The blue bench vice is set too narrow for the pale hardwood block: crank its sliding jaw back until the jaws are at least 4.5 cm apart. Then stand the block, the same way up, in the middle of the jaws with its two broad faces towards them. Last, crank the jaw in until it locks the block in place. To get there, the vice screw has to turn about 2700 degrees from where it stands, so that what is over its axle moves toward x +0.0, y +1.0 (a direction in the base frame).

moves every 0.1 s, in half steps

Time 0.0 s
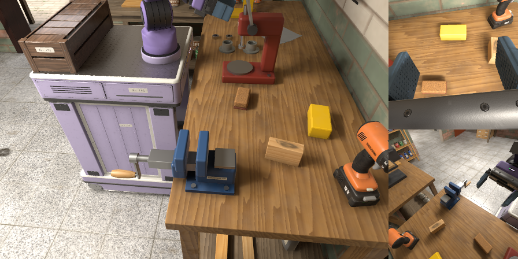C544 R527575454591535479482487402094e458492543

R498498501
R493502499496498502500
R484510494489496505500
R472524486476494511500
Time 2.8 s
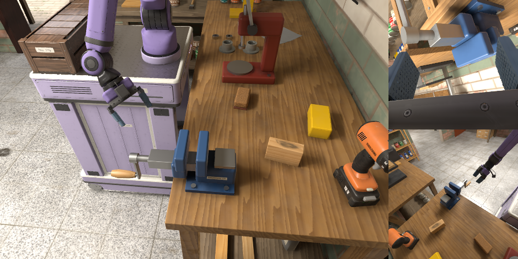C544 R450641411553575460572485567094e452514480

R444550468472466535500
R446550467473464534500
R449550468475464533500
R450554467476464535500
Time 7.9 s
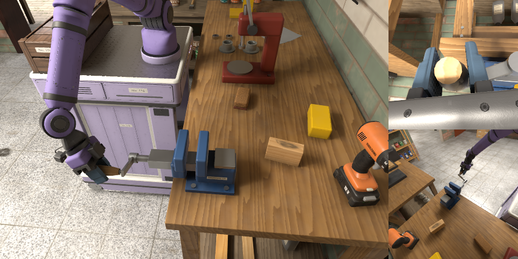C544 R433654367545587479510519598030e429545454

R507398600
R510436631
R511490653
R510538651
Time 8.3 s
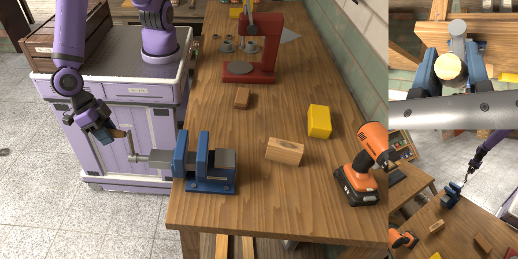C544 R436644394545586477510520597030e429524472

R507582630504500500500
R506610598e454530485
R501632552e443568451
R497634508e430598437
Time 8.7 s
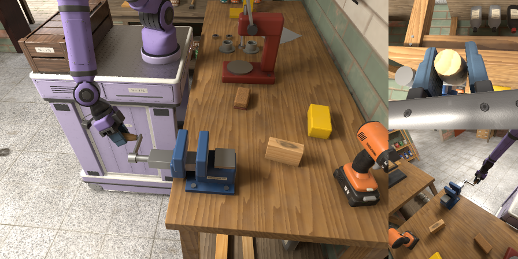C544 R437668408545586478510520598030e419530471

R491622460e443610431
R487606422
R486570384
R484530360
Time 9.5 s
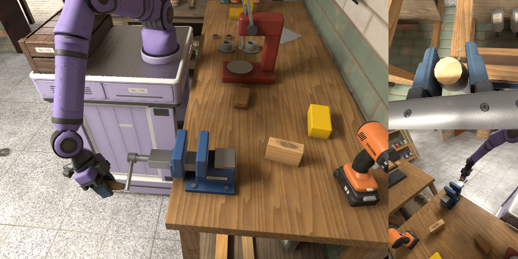C544 R432672365545587479509519598030e424557448

R495356485
R501358526
R504378573
R507404609
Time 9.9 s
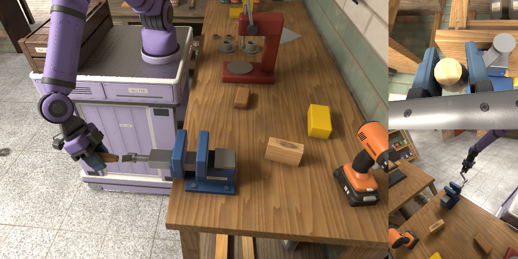C544 R433647374545586478510520598030e429538460

R509448638
R511498653
R510554646
R507594624e464506507
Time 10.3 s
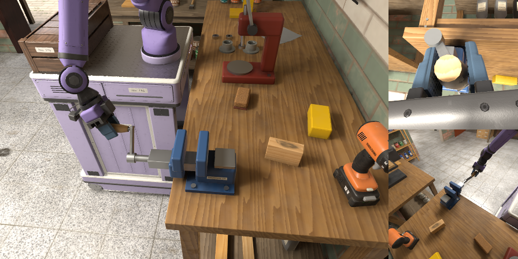C544 R435650403545586477510520597030e426522475

R503618582e452544471
R498632540e439576446
R493630490503500501500
R491622449
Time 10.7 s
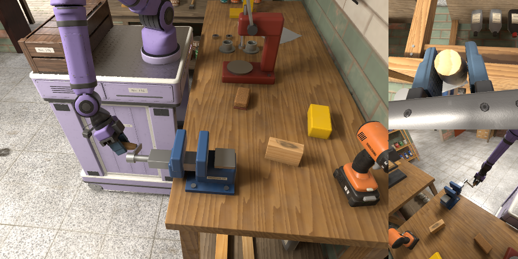C544 R435677405545586478509520597030e415537466

R488592409
R485560378
R483514359
R484464356
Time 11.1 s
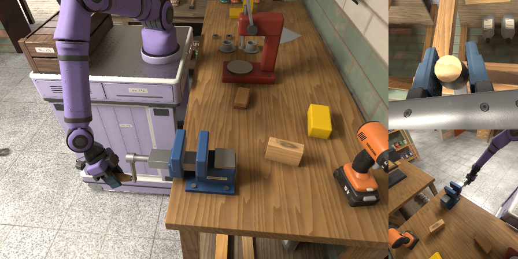C544 R432687378545587479509519598030e419557450

R486412379500500500500
R489382411e549480496
R493362455e541446519
R497356497
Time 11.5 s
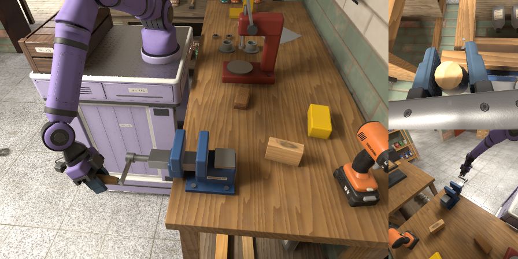C544 R431663364545587479509519598030e429552450

R502368545
R505384581
R507420600
R506454598
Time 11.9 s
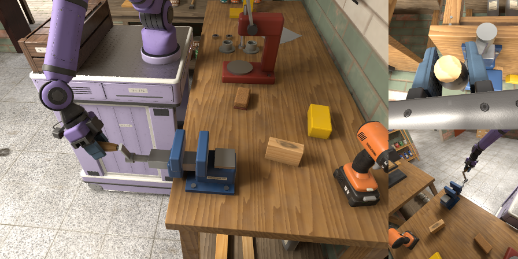C544 R432644380545586478510520598030e431531464

R503480566
R500496530
hold
hold
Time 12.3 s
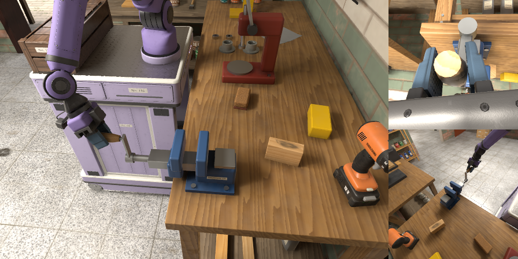C544 R433642385545587478509520598030e432526469

R502508549
R506522592
R506556613
R506592611e468508501
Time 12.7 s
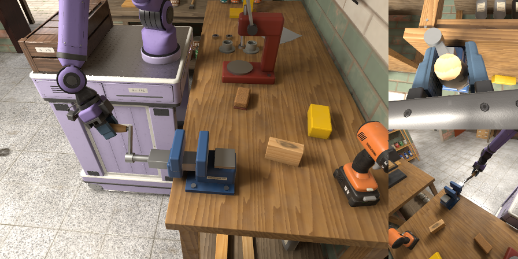C544 R434650403545586478509520597030e429522475

R503622582e454544470
R500636539e440578444
R493632490
R490622448
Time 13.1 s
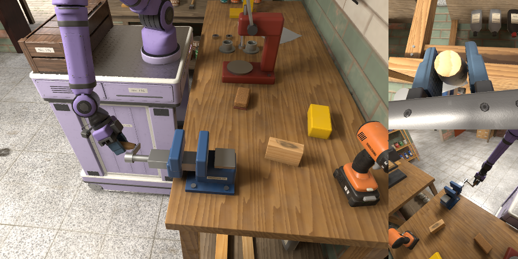C544 R434677405546586478509520598030e418537465

R486592405
R484558376
R482504355
R482460357e563544455
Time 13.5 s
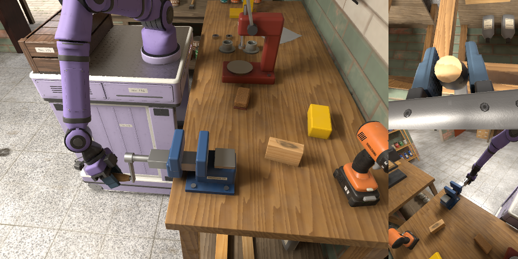C544 R431686378546586479509519598030e421557450

R485410378
R489384411
R493366455
R497360497
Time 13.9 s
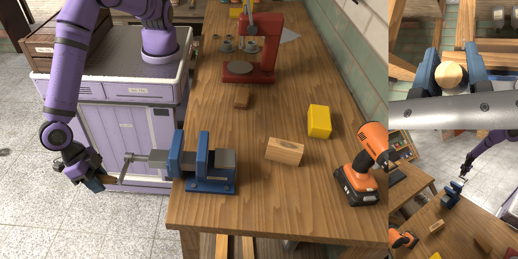C544 R429663364545587479509519598030e430553449

R502368545
R506384583e521388578
R509420619e518394584
R511460644e507410584
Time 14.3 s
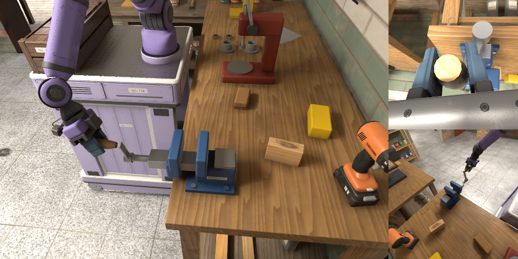C544 R431643383545586477510521597030e434530465

R510518651
R510570640
R507608609
R502628574
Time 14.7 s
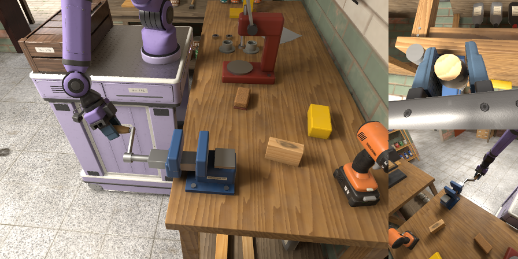C544 R433658408545586478509520597030e428524473

R497634523504500500500
R493632479e446604428
R490610432e465610426
R486586395
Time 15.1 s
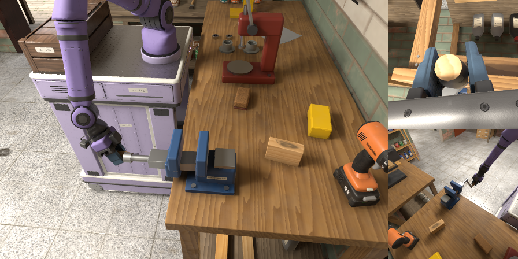C544 R432684399546586479509519598030e417544459

R484540365
R483494354
R485442362
R485408388
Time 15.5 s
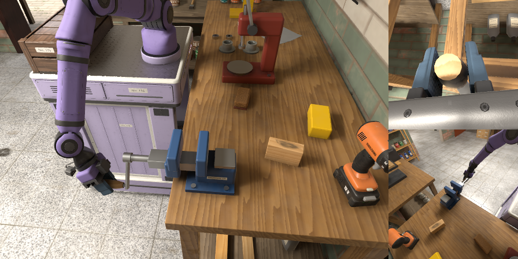C544 R429680370545587479509519598030e425558448

R490378428
R494362466e533440525
R499362513e528414544
R505372555e520396565
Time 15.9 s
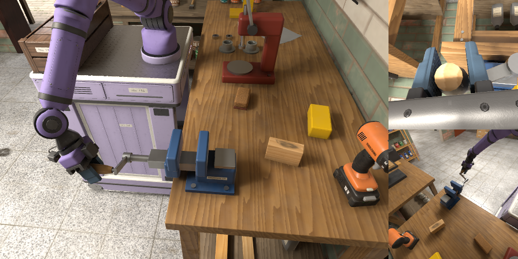C544 R429654368545587479510519598030e431546453

R507396595e516390580
R508430628e510398587
R510480651e500418579
R509532654
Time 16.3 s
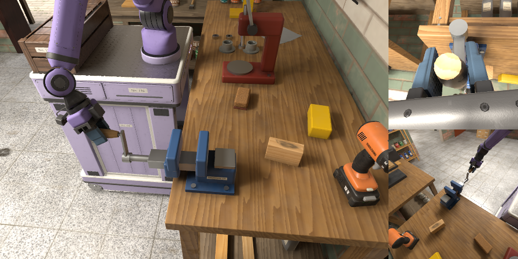C544 R431644394545587477509521597030e433525470

R508582632
R505612601
R500634555
R497638512e432594436
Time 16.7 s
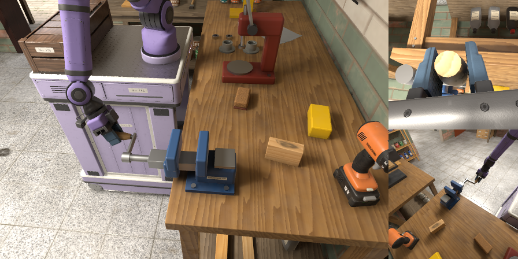C544 R432668409545586478509520598030e423529469

R491626460e444608428
R488606424
R488570405
R488536409
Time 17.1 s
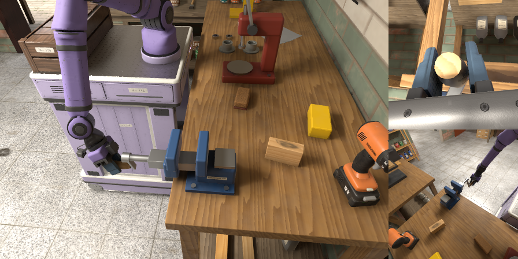C544 R430687392545587479509519598030e417550455

R492512442
R496500480
hold
hold
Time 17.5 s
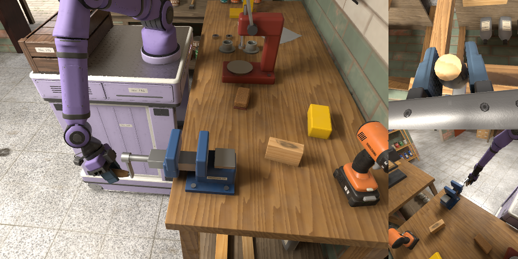C544 R430688387545587479509519598029e419555451

R495490459
R489476415
R487442396
R488408398
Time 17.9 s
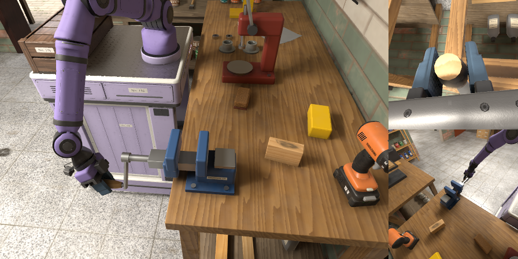C544 R428680370545587479509519598030e424558448

R491378425
R494362468e533440525
R498362516e527412547
R504370557e523394566
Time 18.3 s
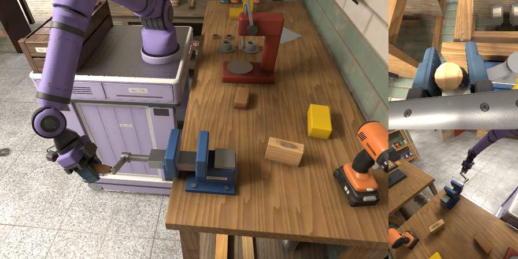C544 R427654368545587479509519598030e431546453

R508398597e516390580
R509430629e508396588
R511482648e499422577
R510534651e485454555
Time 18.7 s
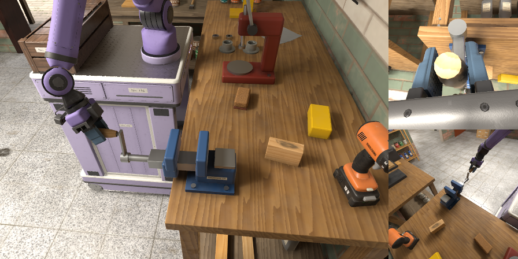C544 R430644394545587477509521597030e432525471

R507584630e468494516
R504614599
R500634555
R495638509e432594436
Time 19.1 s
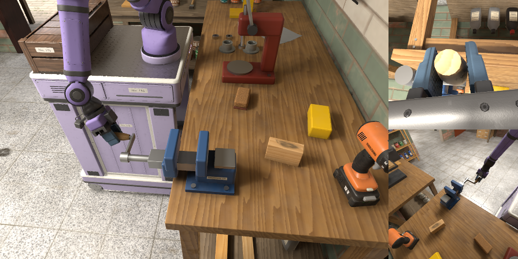C544 R431668409545586478509520598030e423530469

R491624460e443608431
R487604422
R486572384
R483528363
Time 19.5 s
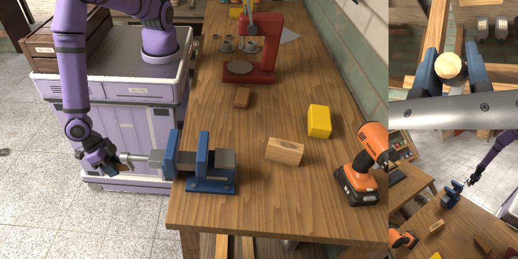C544 R429687389546587479509519598030e417552454

R483476359
R485432369
R488396398
R491370436e537460510
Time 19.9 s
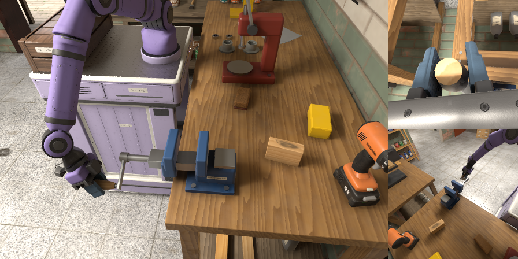C544 R426672365545587479509519598030e426558448

R496360486e532428532
R501360528e525404552
R506378572e519392573
R508406606e513392584
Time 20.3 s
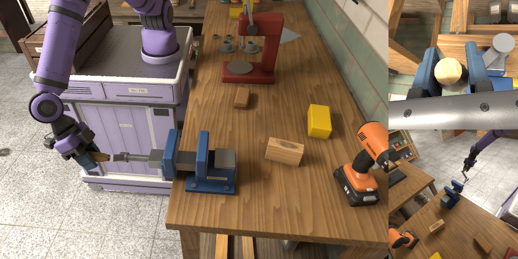C544 R427647374545587478510520598030e431538458

R510450636e507406584
R512496655e496426574
R510554646e478466545
R508594626e463504510
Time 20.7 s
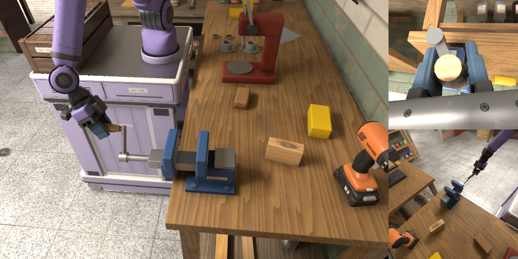C544 R429649403545586477510521597030e430523474

R503622586e450542472
R501638541
R496636491
R491622449
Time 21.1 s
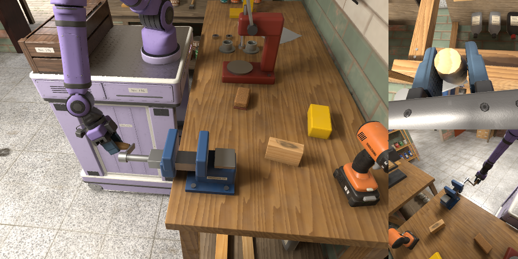C544 R429677406545586478509520598030e419537464

R488592409
R484562376
R484512356e550576436
R483468359e558552453
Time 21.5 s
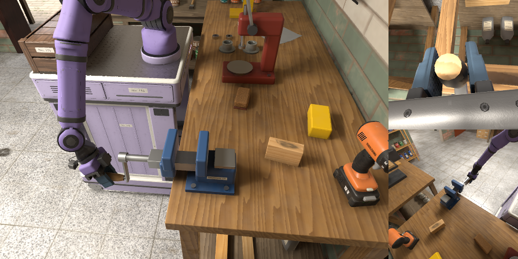C544 R426686379545587479509519598030e422557449

R486416379e549514476
R488386409e538486496
R492364453e530450519
R498358495e524422540
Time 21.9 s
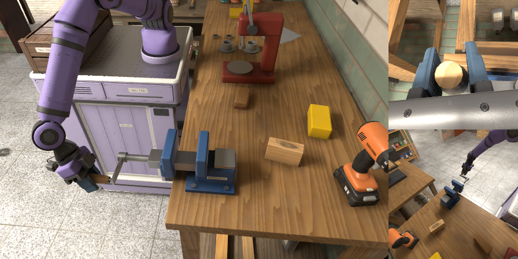C544 R424663365545587479509519598030e430553449

R502372545e520402559
R507384580e518390575
R508420597e515406572
R508456597e508430562
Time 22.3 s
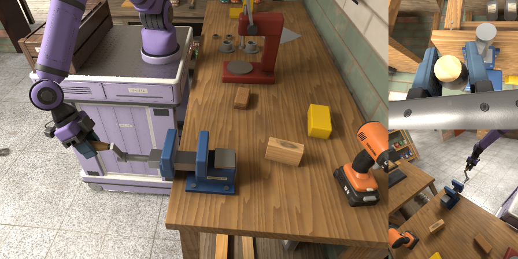C544 R426644381545587478510520598030e433532463

R503482566e503462536
Re501488513
hold
hold
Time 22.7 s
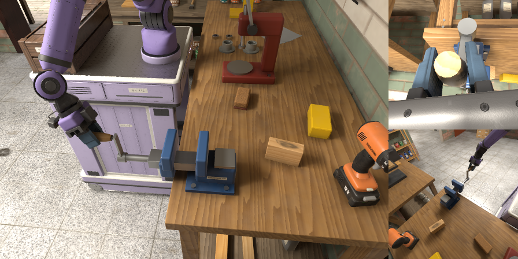C544 R426642386545587479509519598030e434527468

R499500507502500499536
hold
hold
hold
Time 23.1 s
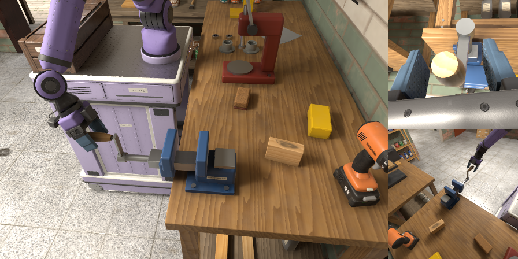C544 R426642387545587479509519598066e434527468

R495492504500500500507
R488478508
R479456512498498501521
R473430514496494502500
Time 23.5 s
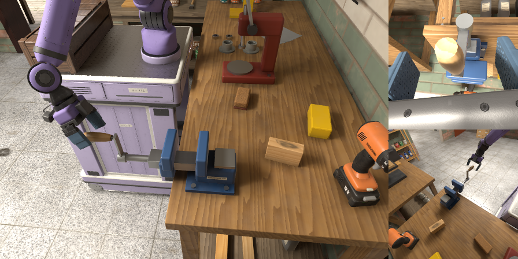C544 R423636388545587479508519598094e434525470

R480414515492486501500
R499412512486472504500
R533430510480462509500
R571458508476454511500
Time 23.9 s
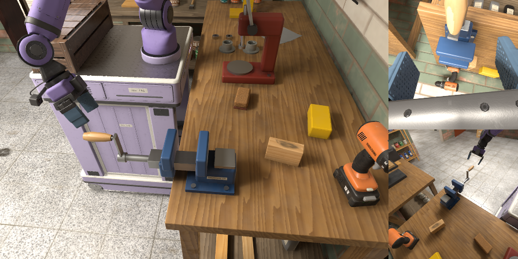C544 R427619390546586479485531594094e435517480

R598480509474450510500
R606492508474450510500
R606494508474454510500
R595496508477460508500
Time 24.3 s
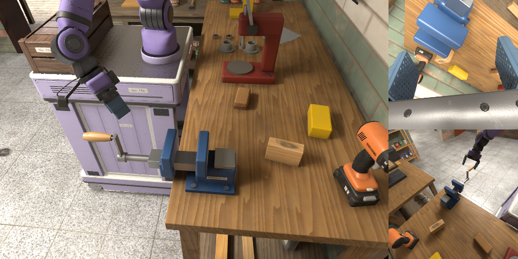C544 R450618391547586479451545575094e441512484

R585496508479464507500e509492509
R586496506479462507500e474498510
R587496508479462507500e449504507
R591494508477460508500e446510502
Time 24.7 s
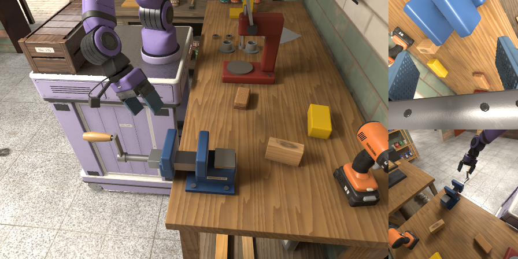C544 R469618392548585479430552550094e437512486

R602494507474456510500e455516492
R609500509472452510500e463522481
R611506510471450509500e475528469
R613512509471450509500e487534460
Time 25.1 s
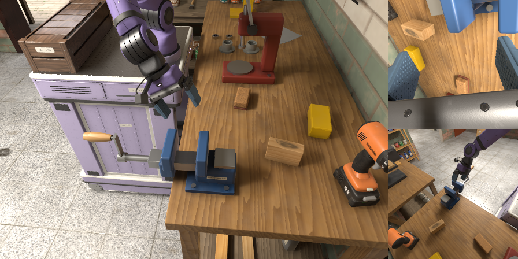C544 R493619393549584479415552509094e429516482

R613518509471452509500e496538451
R611520508471452509500e508538448
R609522509471452509500e520540447
R611522510471452509500e529540448
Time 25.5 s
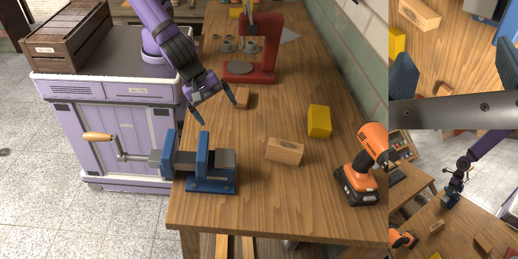C544 R518624395551584480416543467094e431524472

R611524510469452509500e537542446
R609524509469452509500e542544446
R609524509469452509500e546548447
R606530508469452509500e548554446
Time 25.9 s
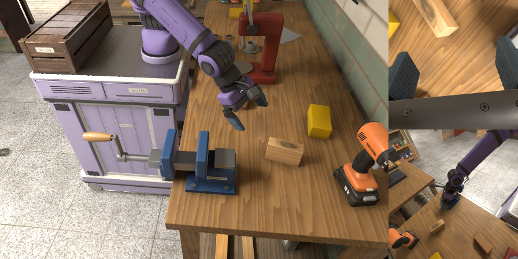C544 R542630396552583480433525431094e440534460

R602540507469452509500e549564443
R597550507471454509500e547574442
R590554506473460508500e546578447
R579550506478468505500e542576453
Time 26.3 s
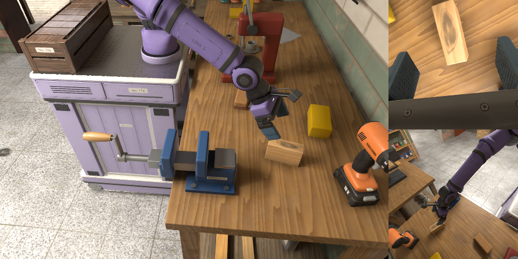C544 R563642397554582480458505409094e451549448

R557538505486480504500e528562465
R535522504492490501500e516544477
R514508502
R501498502
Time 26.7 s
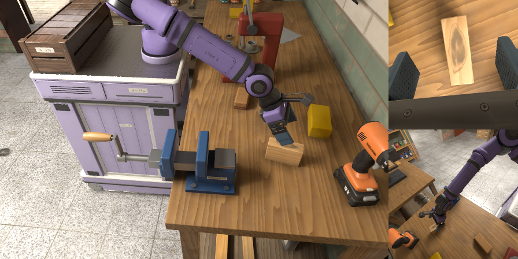C544 R570647397554582480465500406094e455559442

hold
hold
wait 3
R496496502
hold
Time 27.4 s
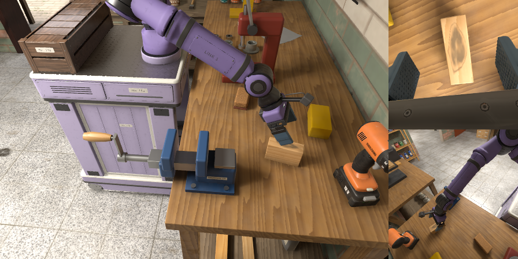C544 R570647397554582480465500406094e455559442

hold
hold
R500508500
R504520498500500500497
R505538496
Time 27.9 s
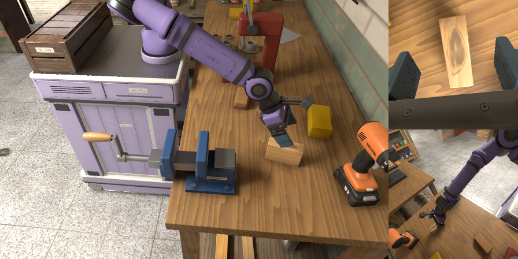C544 R571650397554582480465500406091e456560442

R507550495500502500483
R505550498
R503544501500500500497
R498530501
